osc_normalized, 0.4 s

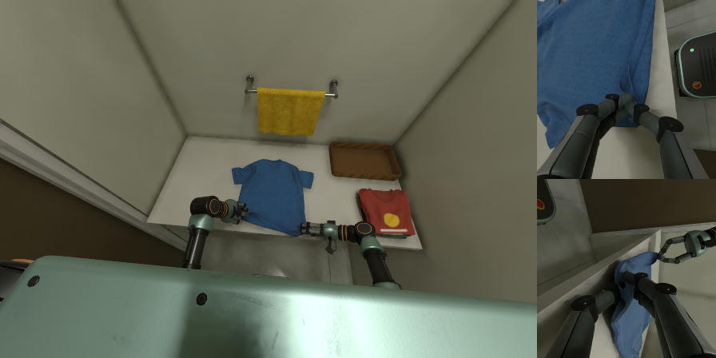R 363 -116 38, 12 89 -44, 6 44 90, 0, tips 0 -6 146, 12 2 147, -12 6 148. L 409 140 57, 30 -36 -88, -91 16 -38, 0, tips 0 6 145, 12 0 145, -12 -4 147. Base. Head 5 57. Camera 121 6 790, 54 5 -84, 9 -100 0

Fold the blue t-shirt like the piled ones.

[0.000, 0.000, 0.000, 0.000, 0.000, 0.000, 1.00, 0.000, 0.000, 0.000, 0.000, 0.000, 0.000, 0.000, 0.000, 0.000, -0.039, 0.015, 0.019, -0.016, -0.105, 0.021, 1.00, 0.000, 0.000, 0.000, 0.000, 0.000, 0.000, 0.000, 0.000, 0.000, 0.000, 0.000, 0.000, 0.000, 0.000]
